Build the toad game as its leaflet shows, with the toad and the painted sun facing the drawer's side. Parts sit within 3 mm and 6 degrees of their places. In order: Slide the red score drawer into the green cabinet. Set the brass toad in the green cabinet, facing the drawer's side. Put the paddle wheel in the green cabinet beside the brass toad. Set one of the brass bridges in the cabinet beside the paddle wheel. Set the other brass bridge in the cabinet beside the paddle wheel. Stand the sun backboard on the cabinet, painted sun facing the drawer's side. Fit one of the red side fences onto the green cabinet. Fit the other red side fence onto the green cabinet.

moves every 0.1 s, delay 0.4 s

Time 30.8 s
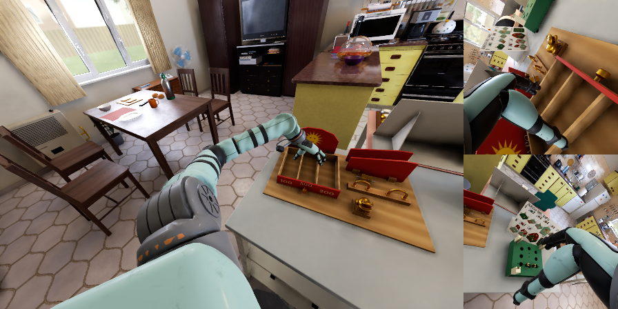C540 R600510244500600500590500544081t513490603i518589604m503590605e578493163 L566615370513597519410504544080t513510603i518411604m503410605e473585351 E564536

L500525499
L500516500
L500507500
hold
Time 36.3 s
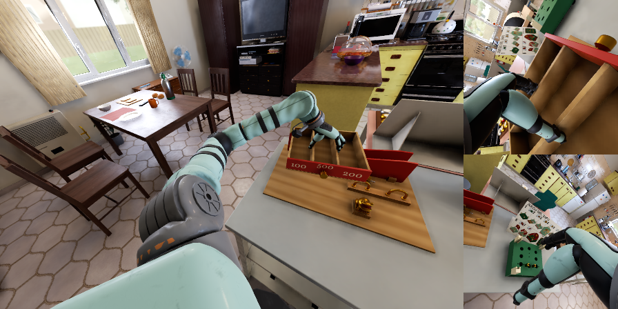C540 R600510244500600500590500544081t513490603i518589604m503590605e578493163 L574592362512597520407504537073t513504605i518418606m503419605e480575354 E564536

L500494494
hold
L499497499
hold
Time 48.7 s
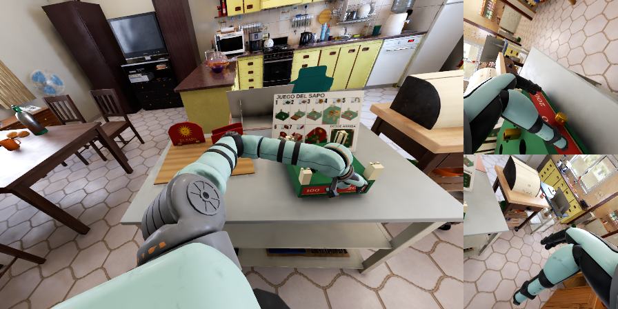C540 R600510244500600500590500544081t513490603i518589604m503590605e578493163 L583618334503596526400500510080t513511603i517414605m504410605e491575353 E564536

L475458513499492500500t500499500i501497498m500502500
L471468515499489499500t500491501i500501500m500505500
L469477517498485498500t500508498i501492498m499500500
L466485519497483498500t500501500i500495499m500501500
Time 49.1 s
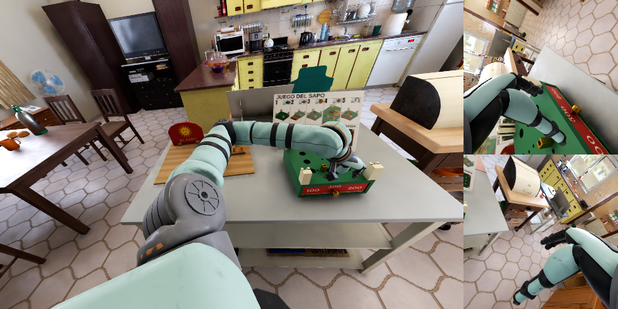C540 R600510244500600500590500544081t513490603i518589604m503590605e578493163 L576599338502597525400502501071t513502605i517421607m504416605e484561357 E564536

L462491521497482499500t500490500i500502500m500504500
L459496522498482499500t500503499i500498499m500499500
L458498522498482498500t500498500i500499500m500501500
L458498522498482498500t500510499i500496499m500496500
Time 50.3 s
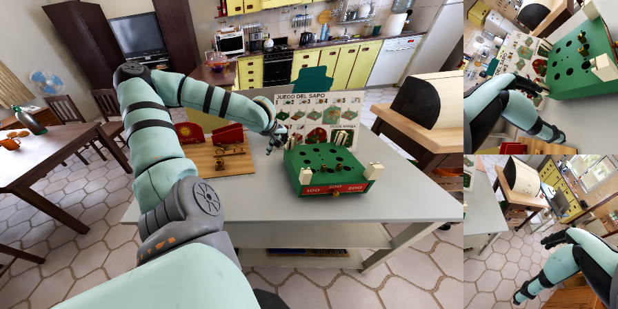C540 R600510244500600500590500544081t513490603i518589604m503590605e578493163 L529588365497599514424507435073t513504605i518417606m504418605e444519341 E564536

L460508521498483499500
L460513521498483499500
L459519521498483499500
L460524521499484498500
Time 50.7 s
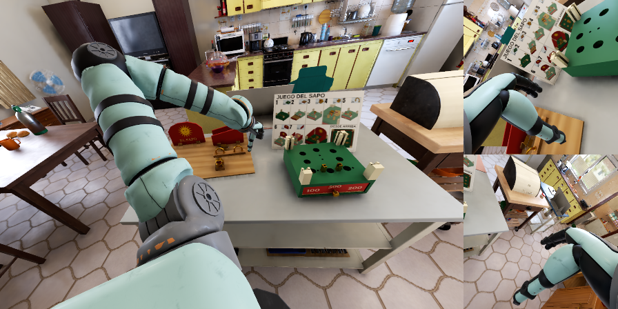C540 R600510244500600500590500544081t513490603i518589604m503590605e579493163 L511589375497599509445506417074t513504605i518417605m504418605e439509331 E564536

L461527520499484498500
L462529519498484499500
L463529519498485499500
L465528518499486499500
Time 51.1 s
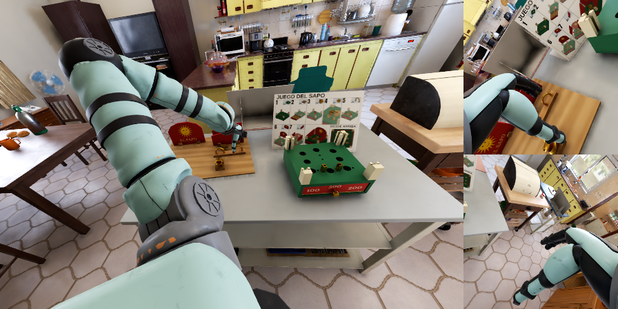C540 R600510244500600500590500544081t513490603i518589604m503590605e579493163 L493596385497600505468504405074t513504605i518417605m504418605e437507328 E564536

L469525516499487499500
L477519512499490499500
L484512507500493500500
L492505503
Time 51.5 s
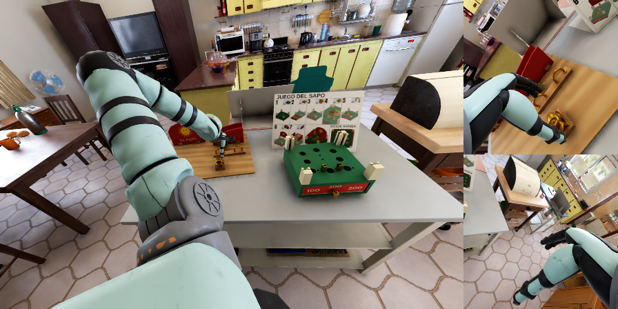C540 R600510244500600500590500544081t513490603i518589604m503590605e579493163 L476609393500600501491501400074t513504605i518417605m504418605e438512332 E564536

hold
L500498498500499500500
hold
hold
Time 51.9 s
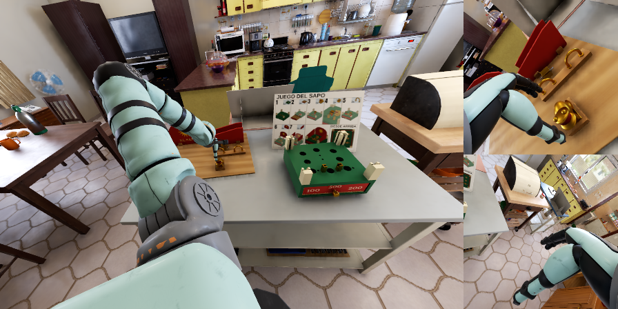C540 R600510244500600500590500544081t513490603i518589604m503590605e579493163 L467618398501600500504500400074t513504605i518417605m504418605e439517337 E564536

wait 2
L502510500501501500500
L504521501502501501500
L503524501
L501523499
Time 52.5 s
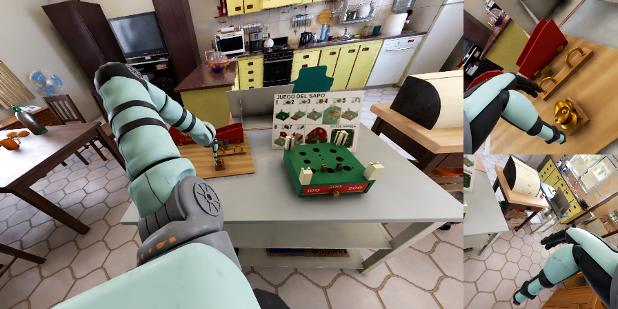C540 R600510244500600500590500544081t513490603i518589604m503590605e579493163 L467618398501600500505500400074t513504605i518417605m504418605e439517337 E564536

L500519498
L499512498
L499505498
hold
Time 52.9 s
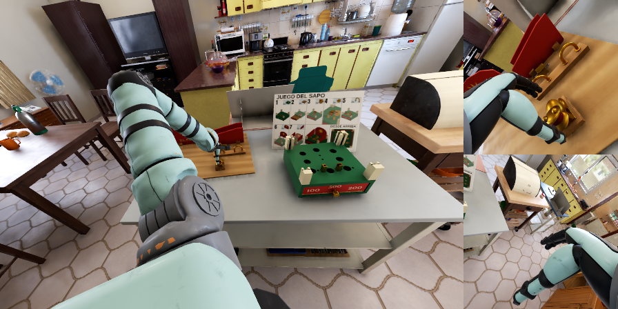C540 R600510244500600500590500544081t513490603i518589604m503590605e579493163 L469627399500600501504501400074t513504605i518417605m504418605e441524342 E564536

hold
hold
Lt500495500i500504500m500505500
hold
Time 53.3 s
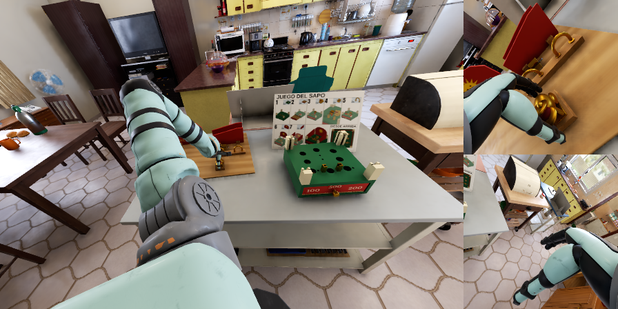C540 R600510244500600500590500544081t513490603i518589604m503590605e579493163 L468632399500600501504501400074t513504605i518417605m504418605e442527344 E564536

Li500504500
Lt500496500i500504500m500505500
Lt500495500i500504500m500505500
Li500504500m500505500
Lt500496500i500504500m500505500
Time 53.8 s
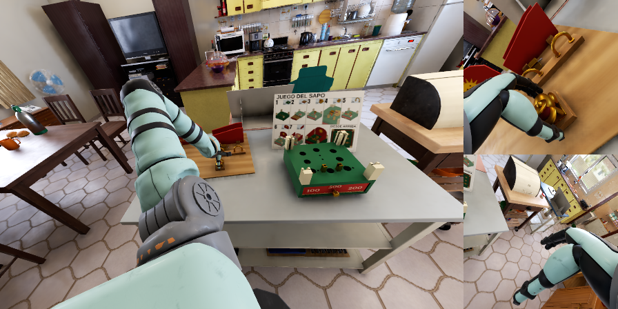C540 R600510244500600500590500544081t513490603i518589604m503590605e579493163 L468632399500600501504501400066t513500605i518421606m504422605e442527344 E564536

Lt500501500i500504500m500505500
Lt500501500i500504500m500505500
Li500504500m500505500
Li500504500m500505500
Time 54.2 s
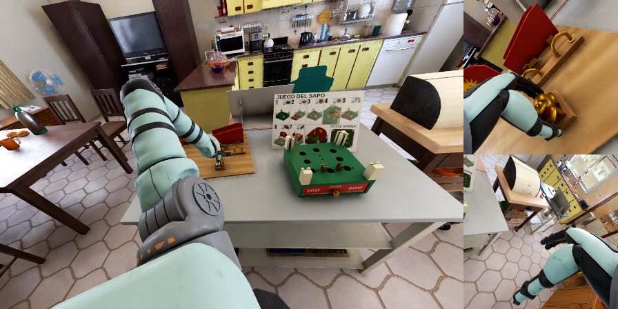C540 R600510244500600500590500544081t513490603i518589604m503590605e579493163 L468632399500600501504501400057t513496605i517425606m504427605e442527344 E564536

Li500505500m500500499
Lt500497500i500501500m500501500
Lt500491500i500503500m500502499
Lt500486499i500506499m500505499
Lt500486500i500508499m500505499
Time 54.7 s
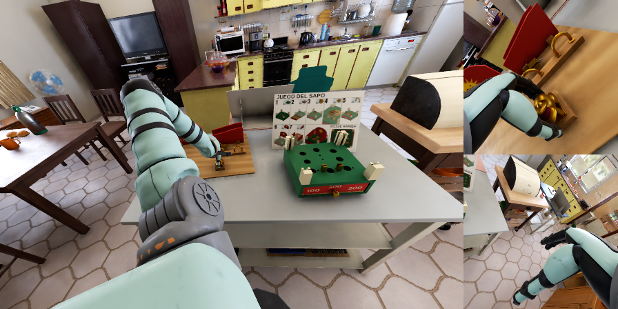C540 R600510244500600500590500544081t513490603i518589604m503590605e579493163 L468632399500600501504501400053t513497605i517431606m504432605e442527344 E564536

Lt500486499i500510499m500507499
Li500511499m500508499
L499492499
L499482499
L501474498499499499500
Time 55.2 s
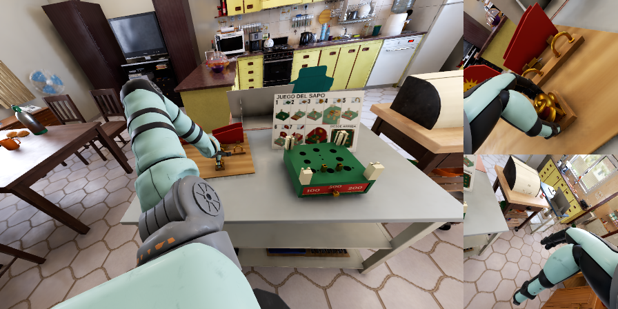C540 R600510244500600500590500544081t513490603i518589604m503590605e579493163 L468632399500600501504501400048t513493604i518431605m503433605e442527344 E564536

L503470498
L512468497500500500500
L525467494
L535466492e496494494
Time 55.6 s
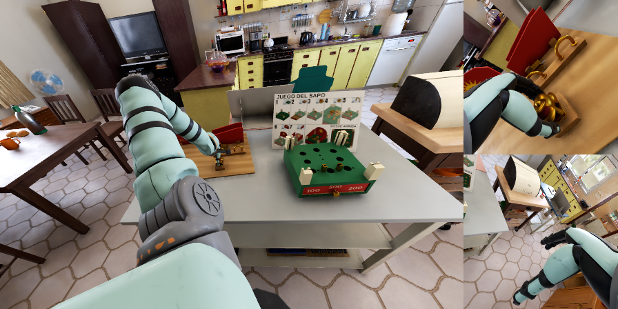C540 R600510244500600500590500544081t513490603i518589604m503590605e579493163 L469626399500600501505501400045t513491604i518432605m503434606e440523341 E564536

L539464492501501500500
L540463492
L541465491
L544468490501501500500
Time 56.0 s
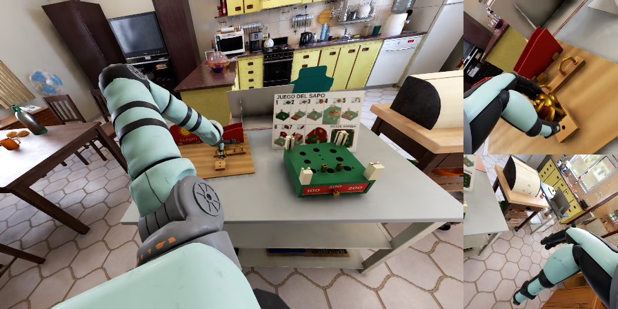C540 R600510244500600500590500544081t513490603i518589604m503590605e579493163 L479613397500600501505501400045t513491604i518432605m503434606e439518337 E564536

L546472490
L548478490501501499500
L550484489
L552489489501501500500
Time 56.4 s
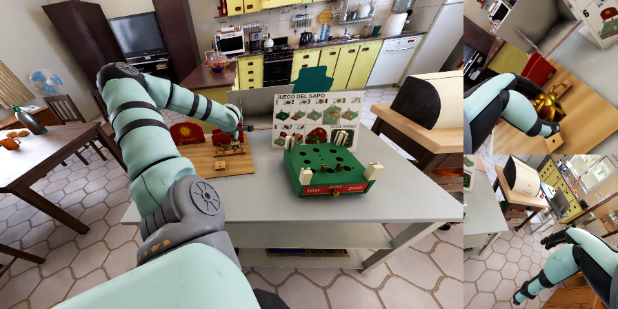C540 R600510244500600500590500544081t513490603i518589604m503590605e579493163 L494600394500600502504502400045t513491604i518432605m503434606e439518337 E564536

L552494489501501500500t502489500i499510499
L553497489
L553499489502501499500
L552501488e548530515
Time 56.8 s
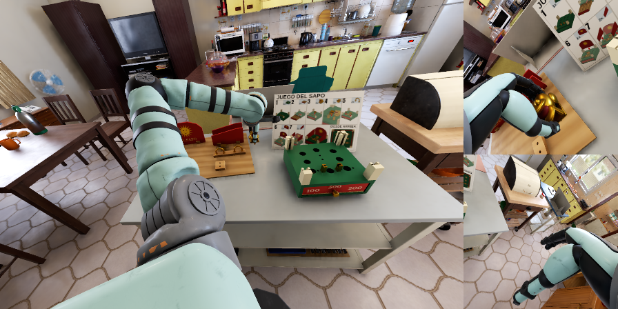C540 R600510244500600500590500544081t513490603i518589604m503590605e579493163 L516592390500600503503503400045t513491604i518432605m503434606e445525345 E564536

L552502488502501500500e551524508
L552505488502501500500e551524504
L551508488502501499500e551523499
L550511489t499489499
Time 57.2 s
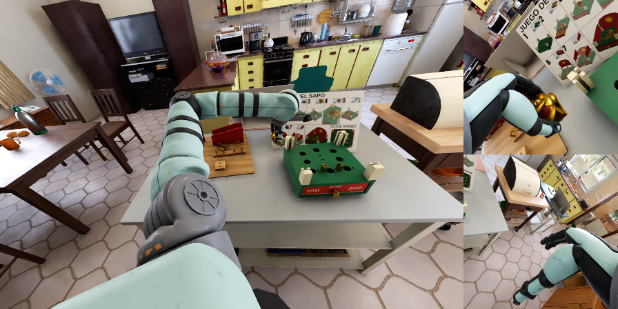C540 R600510244500600500590500544081t513490603i518589604m503590605e578493163 L539592386500600504502504400045t514491604i518432605m503435606e462541355 E564536

L550509489502501499500
L545513489
L539514491
L527515494502501499500
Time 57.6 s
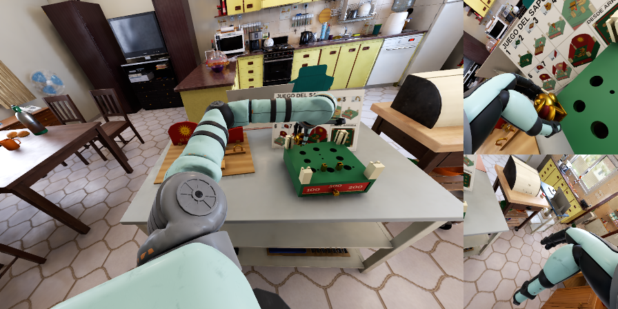C540 R600510244500600500590500544081t513490603i518589604m503590605e578493163 L562595382500600505501505400045t514491604i518432605m503435606e484551357 E564536

L513516497
L503513499
L499505500
hold
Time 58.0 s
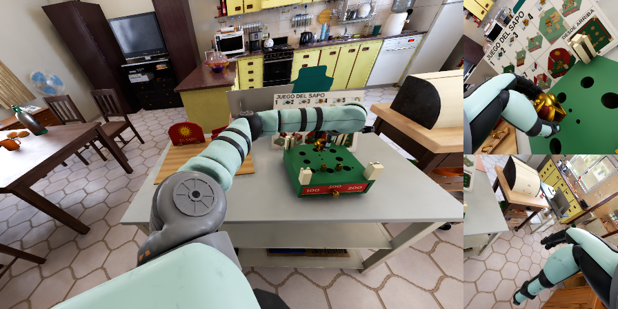C540 R600510244500600500590500544081t513490603i518589604m503590605e578493163 L582603378500600507500507400045t513491604i518432606m503435606e506560351 E564536

hold
hold
L497501498500501500500
L496505498
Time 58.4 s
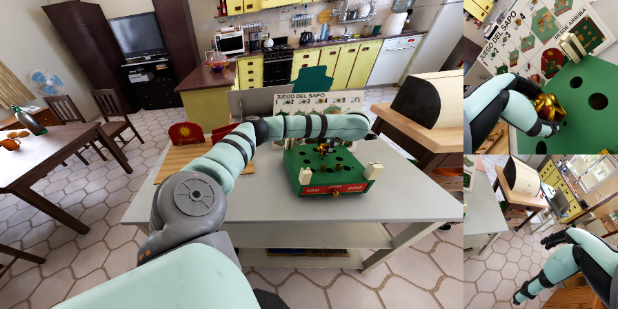C540 R600510244500600500590500544081t513490603i518589604m503590605e578493163 L584607378501600507499507400045t513491604i518432606m503435606e508562350 E564536

L497505498500501500500
L498503499
L498501499
hold
hold
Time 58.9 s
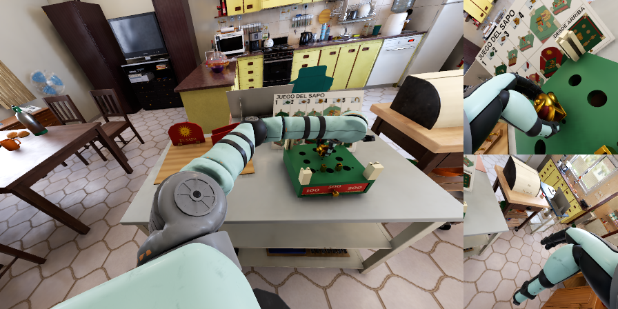C540 R600510244500600500590500544081t513490603i518589604m503590605e578493163 L583609378501600507498507400045t513491604i518432606m503435606e507562350 E564536

hold
L500497498
L500498498
L499500498
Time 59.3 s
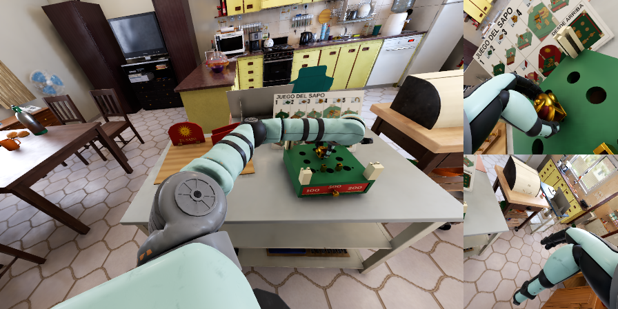C540 R600510244500600500590500544081t513490603i518589604m503590605e578493163 L583610378501600507498507400045t513491604i518432606m503435606e506563350 E564536

L499501498
L499502498
L500503498501499501500
L500503498502499502500i499510499m501507498
L500503498502500502500
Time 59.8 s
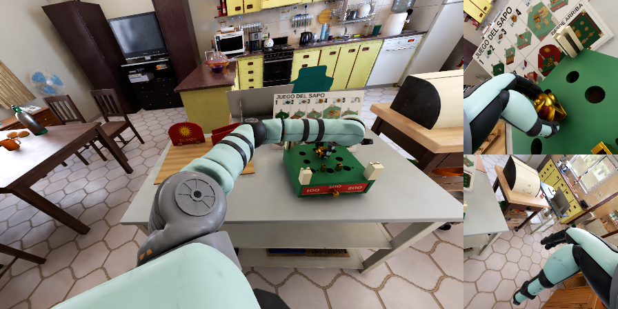C540 R600510244500600500590500544081t513490603i518589604m503590605e578493163 L583611377501600507498507400045t513491604i518432605m503435606e507563350 E564536

L500502498
hold
hold
Lt500492500i499507499m501505499
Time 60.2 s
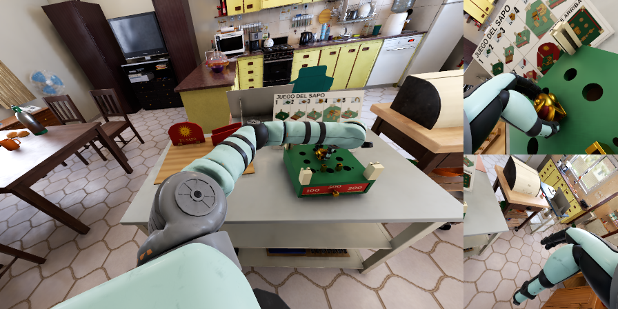C540 R600510244500600500590500544081t513490603i518589604m503590605e578493163 L583613377498600509499509400045t513491604i518432606m503435606e508565349 E564536

L499498498t500497500i500503500m500502500
Lt500501500i500499500m500499500
Lt500501500i500499500m500499500
Lt500502500i500498500m500498500
Lt500502500i500498500m500498500
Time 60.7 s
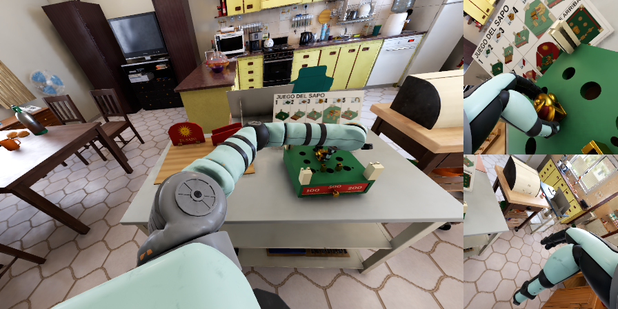C540 R600510244500600500590500544081t513490603i518589604m503590605e578493163 L583614377498600510498509400045t513491604i517432606m504434606e508565349 E564536

Lt500505500i500495500m500493500
Lt500511500i500490499m500487499
Li500489499m500487499
Li500492500
Lt500502500m500496500
hold
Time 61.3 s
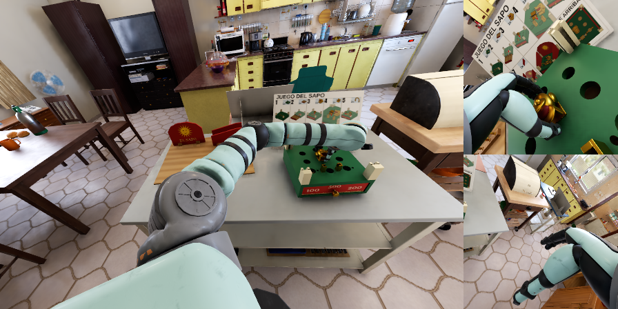C540 R600510244500600500590500544081t513490603i518589604m503590605e578493163 L583614377498600509498509400055t513496604i518427606m503429606e508565349 E564536

L499497499
L499489499
L499481499
L499474499
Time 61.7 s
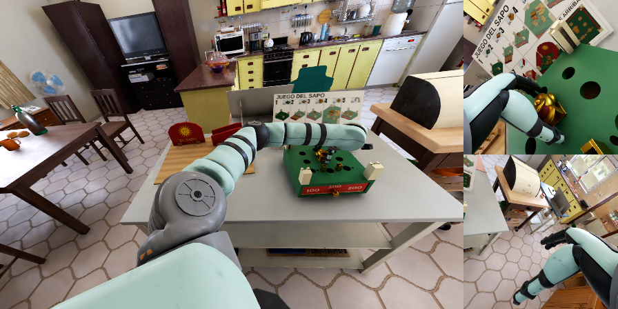C540 R600510244500600500590500544081t513490603i518589604m503590605e578493163 L583614377498600509498509400074t513505604i518417605m503418605e508565349 E564536

L499470499
L500474499
L499482499
L499490499
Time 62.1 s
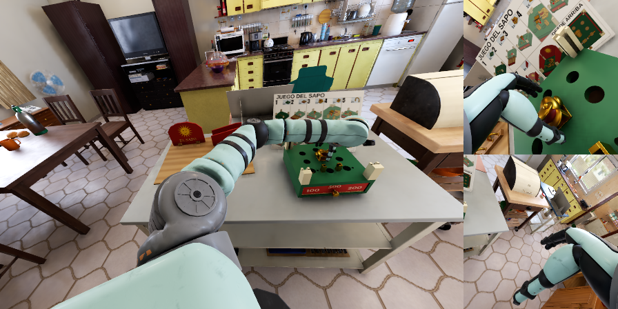C540 R600510244500600500590500544081t513490603i518589604m503590605e578493163 L583609377498600509498509400074t513504604i518417606m503417605e508564350 E564536

L499495499
hold
hold
hold
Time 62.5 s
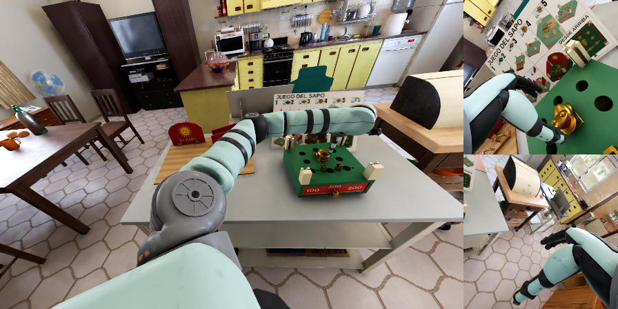C540 R600510244500600500590500544081t513490603i518589604m503590605e578493163 L583600377498600509498509400074t513504604i518417606m503417605e508559350 E564536

Le503510498
Le504520496
L500499499e505527493
Le506529491
Le507529489
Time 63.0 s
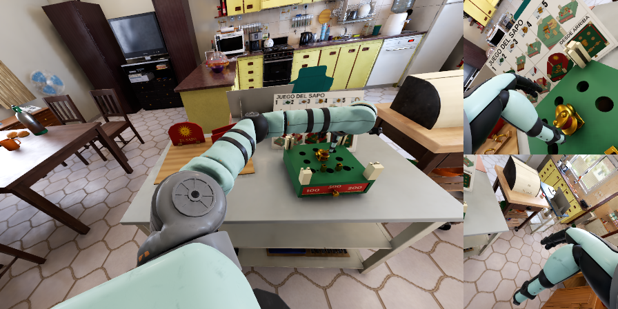C540 R600510244500600500590500544081t513490603i518589604m503590605e578493163 L583599377498600509498509400074t513504604i518417606m503417605e508560350 E564536

Le507526488
hold
Le503506496
hold
